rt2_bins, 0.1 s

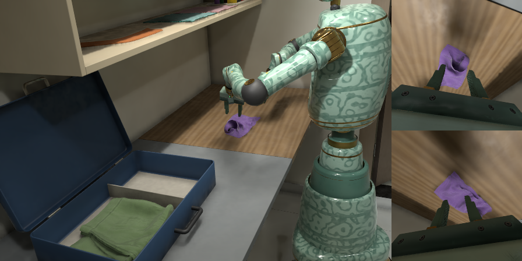R 398 -88 120, 41 11 -91, -76 59 -27, 36. L 463 143 129, 14 -30 -94, 99 1 14, 50. Base. Camera -104 1672 748, 41 -82 -39, -91 -41 -9

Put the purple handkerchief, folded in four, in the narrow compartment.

0 128 132 127 133 126 118 171 131 128 128 125 131 128 140 128 128 128
